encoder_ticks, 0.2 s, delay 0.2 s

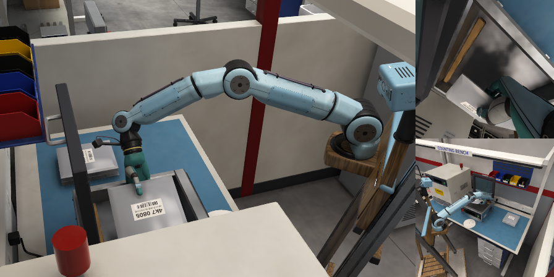R joints -22 67 10 54 36 80 58, 731 419 1103, -72 69 -9, 7 -6 -100, 14, tips 15 32 124, 21 61 125, 4 60 125, -12 59 122, -27 57 110. Torso joints 803. Camera 185 1244 2016, 31 -75 -58, -91 -41 5
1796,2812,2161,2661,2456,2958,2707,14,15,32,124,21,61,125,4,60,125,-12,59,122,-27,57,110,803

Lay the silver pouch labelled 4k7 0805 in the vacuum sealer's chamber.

1756,2814,2119,2696,2412,2868,2702,0,15,45,120,21,55,123,4,57,123,-13,57,121,-27,57,110,803
